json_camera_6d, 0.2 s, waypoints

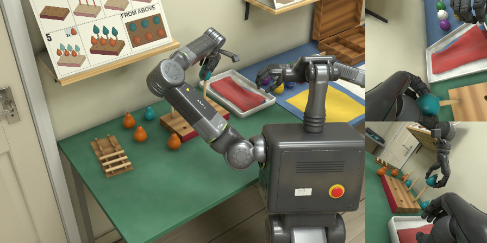R 333 -139 1708, -49 65 57, -86 -44 -25, 26, tips 15 26 125, 21 67 126, 4 68 125, -12 68 122, -27 69 109. L 97 -195 1689, -35 71 61, -42 47 -78, 43, tips 16 -17 125, 21 -74 125, 4 -75 125, -12 -69 122, -28 -71 109. Base. Camera 1083, 0 -78 -62
{"right": {"position": [0.333, -0.139, 1.708], "rotation": [-0.088, 0.619, -0.780, -0.865, -0.436, -0.249], "gripper": 0.026, "thumb": [0.015, 0.026, 0.125], "index": [0.021, 0.067, 0.126], "middle": [0.004, 0.068, 0.125], "ring": [-0.012, 0.068, 0.122], "little": [-0.027, 0.069, 0.109]}, "left": {"position": [0.097, -0.195, 1.689], "rotation": [0.840, 0.526, -0.133, -0.417, 0.469, -0.778], "gripper": 0.043, "thumb": [0.016, -0.017, 0.125], "index": [0.021, -0.074, 0.125], "middle": [0.004, -0.075, 0.125], "ring": [-0.012, -0.069, 0.122], "little": [-0.028, -0.071, 0.109]}, "base": [0.000, 0.000, 0.000]}

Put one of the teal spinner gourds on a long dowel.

{"right": {"position": [0.333, -0.139, 1.708], "rotation": [-0.082, 0.627, -0.775, -0.868, -0.426, -0.254], "gripper": 0.028, "thumb": [0.015, 0.026, 0.125], "index": [0.021, 0.068, 0.126], "middle": [0.004, 0.067, 0.125], "ring": [-0.012, 0.068, 0.122], "little": [-0.027, 0.069, 0.109]}, "left": {"position": [0.098, -0.190, 1.692], "rotation": [0.847, 0.510, -0.151, -0.420, 0.466, -0.779], "gripper": 0.029, "thumb": [0.017, -0.029, 0.123], "index": [0.021, -0.067, 0.124], "middle": [0.004, -0.071, 0.124], "ring": [-0.012, -0.069, 0.122], "little": [-0.028, -0.072, 0.109]}, "base": [0.000, 0.000, -0.001]}
